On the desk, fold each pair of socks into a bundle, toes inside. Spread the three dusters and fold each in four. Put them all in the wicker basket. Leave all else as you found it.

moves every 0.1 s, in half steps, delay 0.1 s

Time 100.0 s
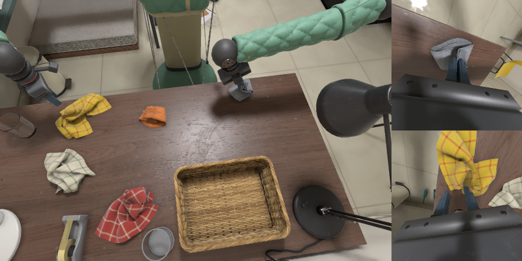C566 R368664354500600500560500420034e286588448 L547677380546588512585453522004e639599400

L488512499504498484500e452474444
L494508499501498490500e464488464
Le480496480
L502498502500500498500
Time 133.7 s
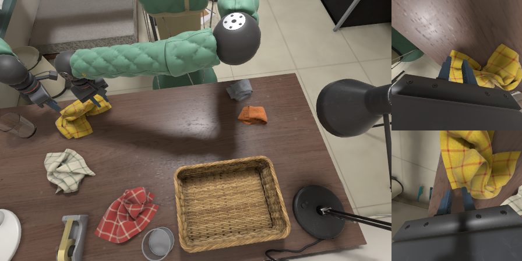C566 R360676355501600500567499426025e285589452 L405679360500600500427500432026e527592355

R506498499
hold
hold
L502498502
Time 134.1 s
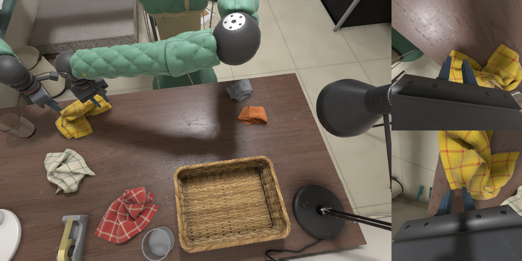C566 R360676354501600500567499426025e285589451 L405679360500600500427500432026e527592355

R502502502 L500502502
R502510502 L498506502
R504518502 L498512504
R504522502 L498516504
R502524502 L498520504
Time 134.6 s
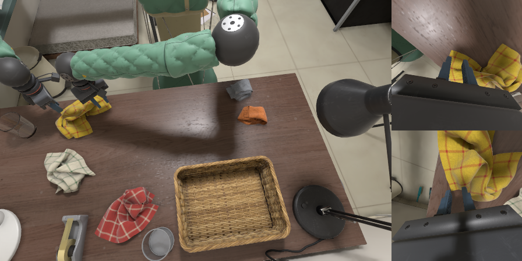C566 R361680354501600500567499426025e285590450 L404681360500600500427500432026e526594355

R502524500 L498520502
R502524502 L500520502
R502522502 L500518502
R502518502 L502516504
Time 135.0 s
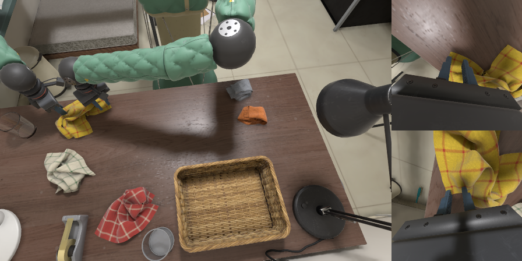C566 R361686354501600500567499426025e286590448 L403686360500600500427500432026e525597355

R502514502 L502512502
R502506502 Le492504501
L502500502
hold
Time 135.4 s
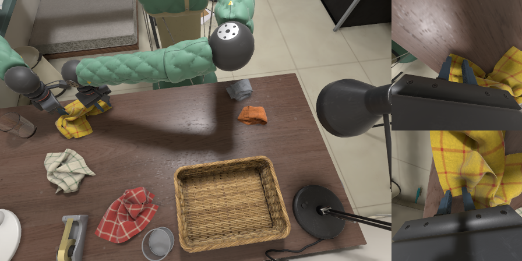C566 R361688354501600499567499426025e286591447 L403688360500600500427500432026e525598355

hold
hold
R502500502502500502496 L502500502500500500495
hold
R502500502500500500496 L502498502500500500495
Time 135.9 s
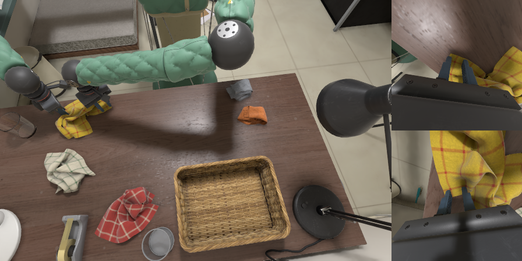C566 R361688354500600500567500426021e286591447 L403688361500600500427500432021e525598355

hold
hold
R500500504502500500494 L502498502500500500494
hold
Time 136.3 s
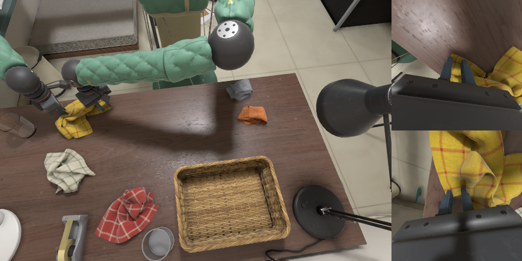C566 R361688354501600500567499426015e286591447 L403688361500600500427500432021e525598355

hold
hold
R502500504500500502495 L500498502500500500495
hold
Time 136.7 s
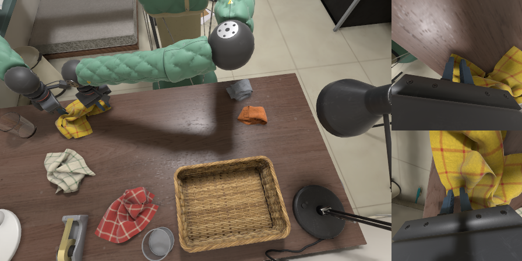C566 R361688354500600500567500426010e286591447 L403688361500600500427500432010e525598355

hold
hold
R502500502500500500497 L502498502500500500497
hold
hold
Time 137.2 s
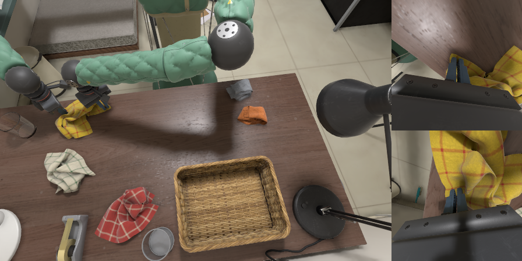C566 R361688354500600499567500426005e286591447 L403688361500600500427500432005e524598355

hold
R502500502500500500495 L502498500500500502495
hold
L502498502500500500500
hold
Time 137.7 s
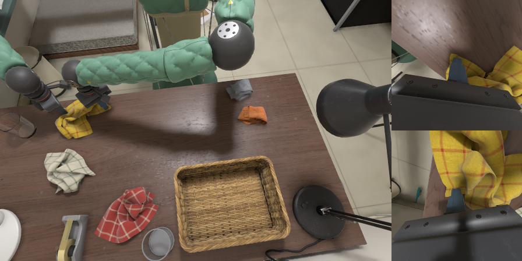C566 R361688354500600499567500426000e286591447 L403688360500600500427500432000e525598355

hold
hold
R502492502 L502492502
R502486502500500500510 L502486502500500500510
R502480502500500500508 L502480502500500500508
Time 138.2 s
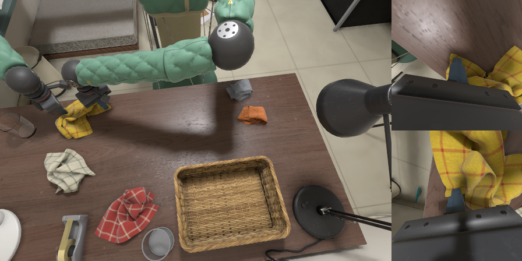C566 R361688354500600500567500426000e286591447 L403688361500600500427500432000e525597355

R502476502500500500518 L502478502500500500520
R504476502 L500480500
R506478501500500500526 L496484498500500500529
R508478499 L493488493
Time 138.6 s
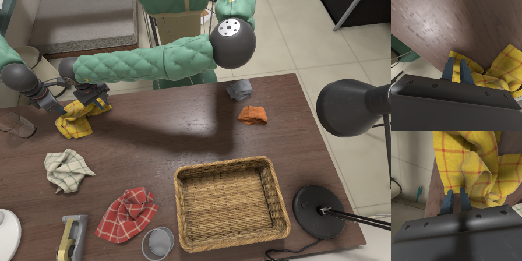C566 R361684354500600500567500426028e286590448 L403684360500600500427500432031e525596355

R508480497500500500513 L491490493500500500514
R510484497 L493492493
R508488497500500500505 L494492495500500502506
R506494499 L498496498
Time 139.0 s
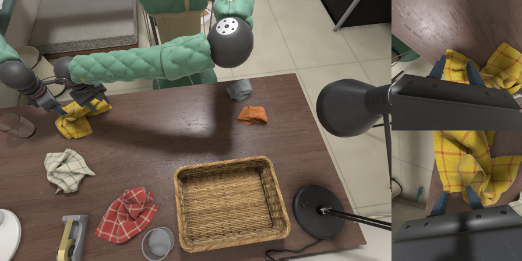C566 R363681353500600500567500426050e286590447 L401683359500600500427501432055e524595355

R504502500 L500502500
R502514502 L500510500
R502524502 L500516502
R502526502 L502518502
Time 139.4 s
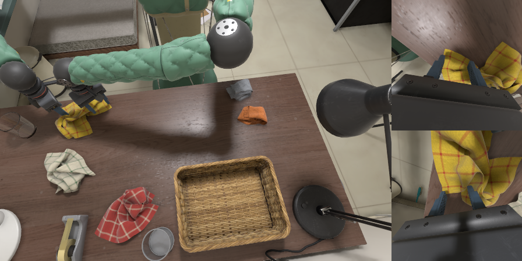C566 R363683353500600500567500426050e286591446 L401684358500600500427500432055e523597355

R502522502e504498480 L502516502
R502516502 L502510500
R502510502 L502508502
R502506502
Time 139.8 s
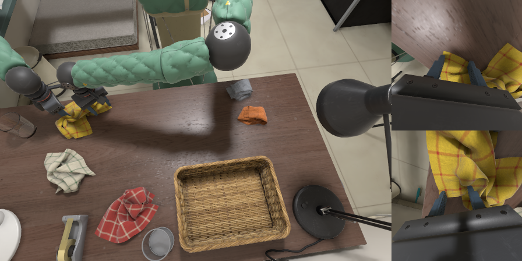C566 R363688353500600500567500426050e286590445 L401688358500600500427500432055e523599356

hold
hold
hold
R500500504500500502493 L502498502500500500492
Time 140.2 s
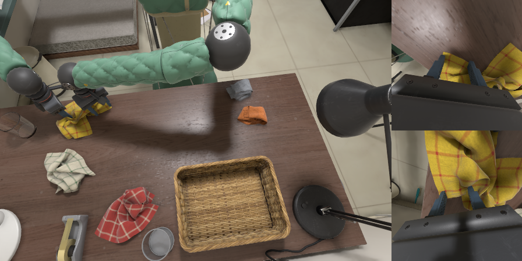C566 R363688353501600500567499426050e286590445 L401688358500600500427500432055e523599356

R500500504500500502490 L502498502500500500490
R499500506502500500490 L502498502500500500490
R497500506502500500490 L502498502500500500490
R497500506
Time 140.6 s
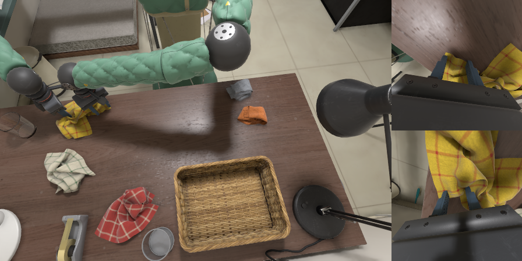C566 R363688353501600500567499426030e286590445 L401688358500600500427500432035e523599356

R497500506500500502494 L502498502498500500490
R497500506 L502498500498500500490
R497500506500500500493 L502498500500500500495
R499500506
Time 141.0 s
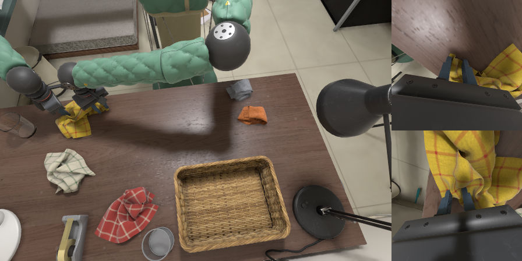C566 R362688354501600500567499426018e286590446 L401688358500600500427500432020e523599356

R499500506500500502494 L502498502500500500493
R499500506
R499500506502500500495 L502498502500500500495
R497500506
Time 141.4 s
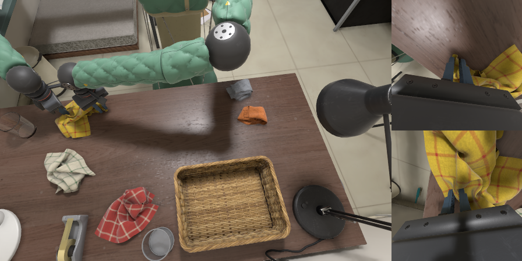C566 R362688354501600500567500426006e286590447 L401688358500600500427500432010e523599356

R497500506 L500498502500500500495
L500498502500500500495
R499500506500500502495
hold
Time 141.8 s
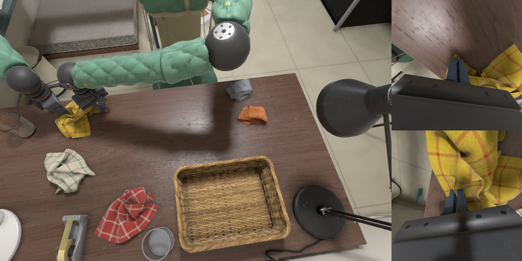C566 R361688355500600500567500426003e286590447 L401688358500600500427500432004e522599356

R500500504
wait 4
R500482502500506500500 L506480503500494500500
R498462500500510500500 L510460501500486500500e502482498
R500440498500514500500 L516440502500478502500e515470496
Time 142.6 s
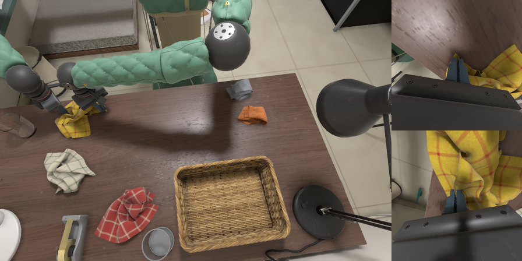C566 R361686355500600500565500424003e285590449 L401686358501600500429501430003e524596355

R502426498500520500500e499494506 L520428502498474502500
R504422496500524500500 L524422503500470500500
R507416495500526500500 L528416499500466500500
R509422495500528500500 L532424498500466500500
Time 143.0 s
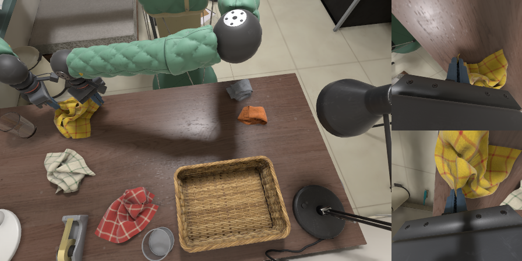C566 R361671354501600500553500415003e285588451 L405671358500600500445500417003e530587354

R509422493500528502500 L533422494500466500500
R511424493500528500500 L535424492500466498500
R513424491500526500500 L537424494500466500500e530462501
R517424490498522500500 L543424493498472500500e538460502
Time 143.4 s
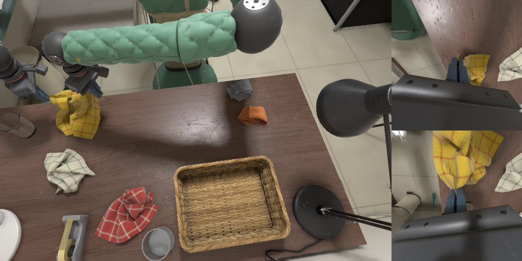C566 R363655352501600500534499406003e285587451 L413655356500600500468500405003e539578354

R524422487494516499500 L546422489494478501500e540456504
R534420486492514499500 L550420486492480501500e542452507
R542418485492512499500 L554420486492482499500e543454509
R550418482492512499500e513478453 L558418482492482499500e545452511
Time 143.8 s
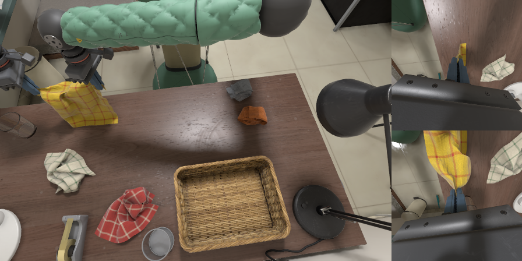C566 R369639349501600495523495403003e286584446 L422639354500600495484495401003e550566356

R555422478492512497500 L563422481492482501500e551456514
R559428478492512497500 L565430477492482501500e553462514
R563438477492512499500 L567438477492482501500e553466516
R563452475490512499500 L569452476492482499500
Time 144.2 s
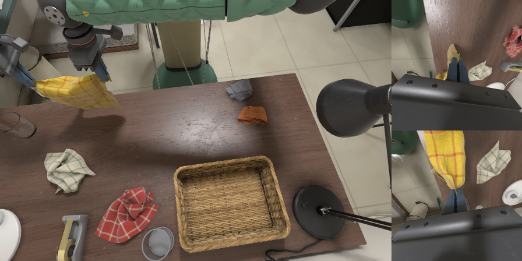C566 R380623344502599490514490402003e289579435 L435623349500599489497489401003e563556360

R563464475490510499500 L571464476492486499500
R565472473490504499500 L571472474490492499500
R572476470490500499500 L576476470490496499500
R578480467488500499500 L582480469490498499500
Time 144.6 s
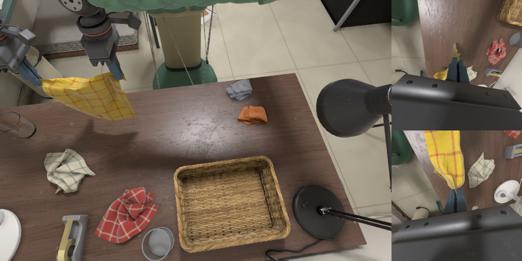C566 R394616338501599483509483402003e295575422 L450616343502598482506482402003e577553364

R580480467488500499500 L584480465490498501500e570494526
R586480465488500499500e545478423 L589480464488498501500
R589482464488500499500e549480421 L589482464488498499500
R589484462488500499500e555482420 L589486464490498499500
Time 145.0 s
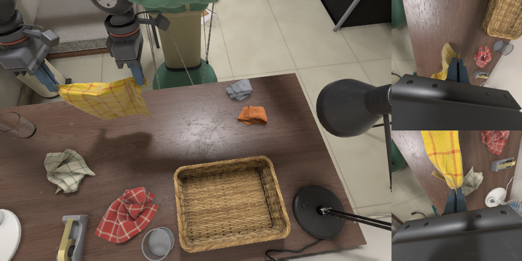C566 R411613330502597475509475404003e304570406 L468613335502597475507475404003e594550371

R587488462488500499500e557488422 L587490463490498499500
R586490465490500499500e557490426 L586492465488498499500
R584492467490500499500e560490428 L586492467488500499500
R584496469490500499500e564490431 L586494469490500499500
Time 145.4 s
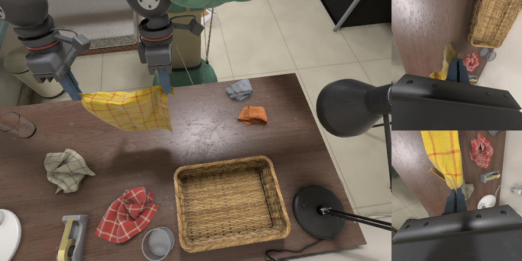C566 R430611322503595468508468406003e316567391 L487611327503595467508467406003e609551379

R588496470490500499500e566492431 L588496470492498499500
R588500472492500499500e568496433 L588500472492500499500
R588502472492500499500e572498434 L588502472492500499500
R584504473492500499500e571498440 L584506473494500499500
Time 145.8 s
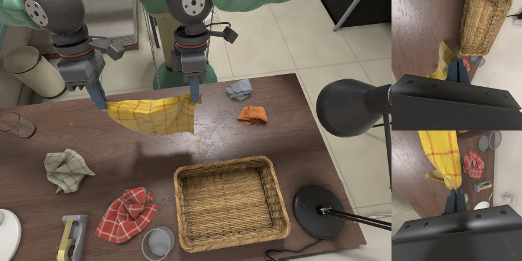C566 R448612315503593463508463408003e330564378 L505611320503592462508462408003e622554388

R575504476492500499500 L575506476494500499500
R560504483494500499500 L561506481494500499500
R546502487 L546502487
R525502495496500498500 L525500495
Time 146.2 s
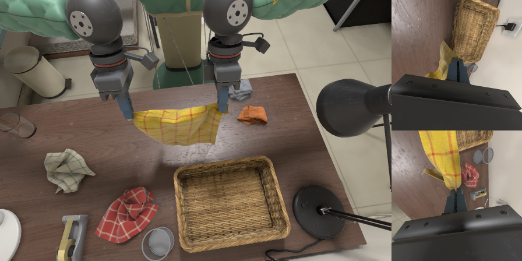C566 R463613310503591459508459409003e341564369 L520613315504591459508458409003e631557395

R508500499
hold
R498496504500500500500
hold
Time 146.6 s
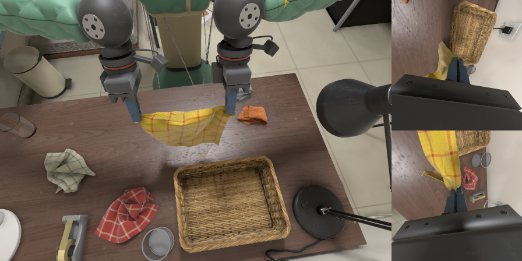C566 R465613309504591458508458410003e342564369 L522614314504591458508458409003e632558396

hold
hold
hold
hold
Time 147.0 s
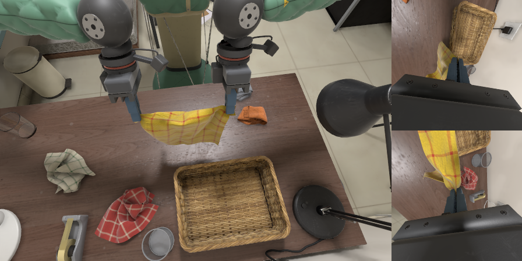C566 R465613309504591458508458410003e342564369 L522614314504591458508458409003e632558396

R498496504
hold
hold
R502498502
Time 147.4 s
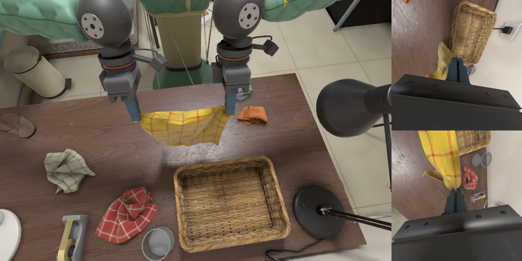C566 R464613309504591458508458410003e341564369 L522614314504591458508458409003e632558396

hold
hold
hold
hold
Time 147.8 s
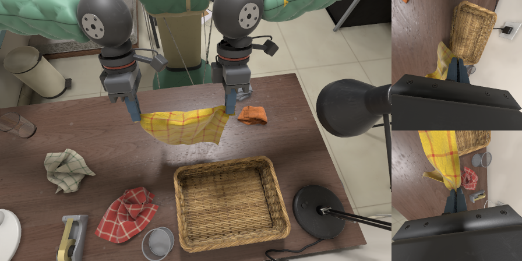C566 R465613309504591458508458410003e342564369 L522614314504591458508458409003e632558396

hold
hold
hold
hold
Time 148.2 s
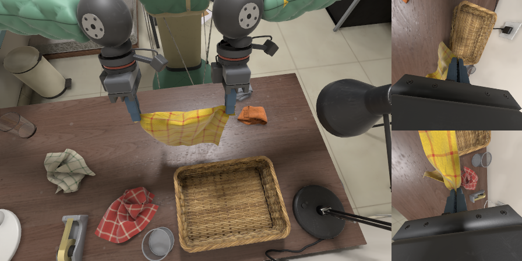C566 R465613309504591458508458410003e342564369 L522614314504591458508458409003e632558396

hold
hold
hold
hold
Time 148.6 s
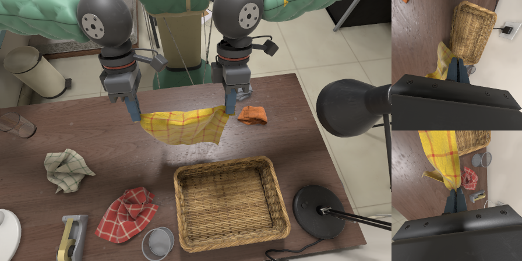C566 R465613309504591458508458410003e342564369 L522614314504591458508458409003e632558396

hold
hold
hold
hold
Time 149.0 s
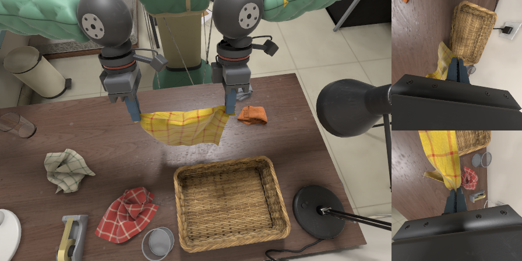C566 R465613309504591458508458410003e342564369 L522614314504591458508458409003e632558396

hold
hold
hold
hold
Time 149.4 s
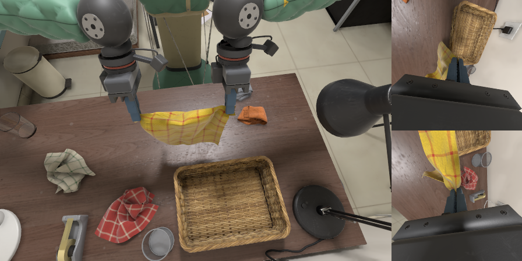C566 R465613309504591458508458410003e342564369 L522614314504591458508458409003e632558396

R496506502 L502506502
R492518501 L502518502
R488528501 L500530502
R486534500 L500534502
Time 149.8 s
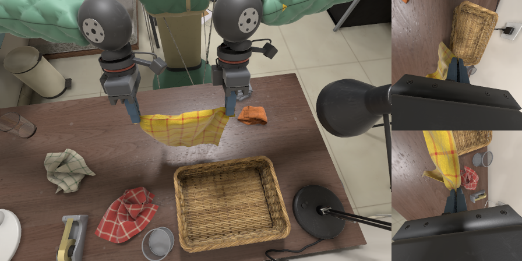C566 R463617309504591458508458410003e340566369 L522617314504591458508458409003e632560395

R484538502 L500538502498500500500
R484536502 L500536502e497518492
R486528500 L500530502
R490522501e500514498 L500520504
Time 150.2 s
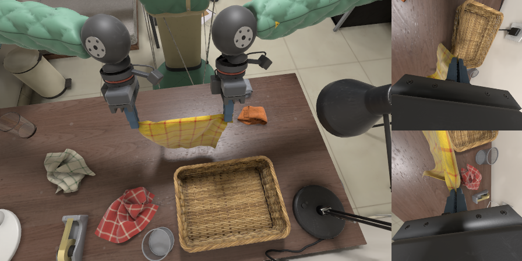C566 R460625309504591458508458410003e338571371 L522625314504591458508458410003e632563395

Re504504496 L502510504
R498502502
hold
hold
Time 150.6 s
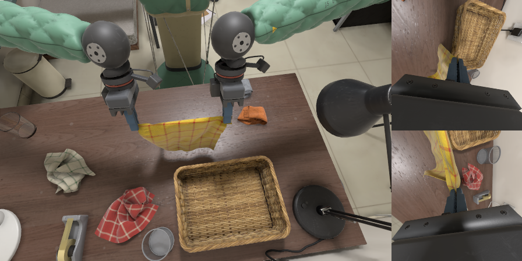C566 R460627309504591458508458410003e337570371 L522627314504591458508458410003e632564394

L502498502
hold
hold
hold
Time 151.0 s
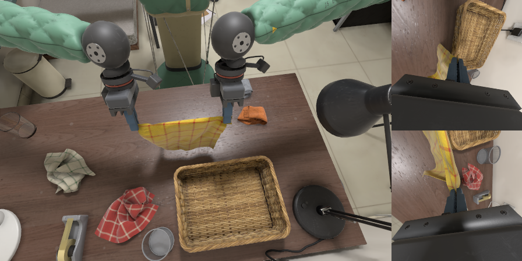C566 R460627309504591458508458410003e337570371 L522627314504591458508458410003e632564394

hold
hold
hold
hold
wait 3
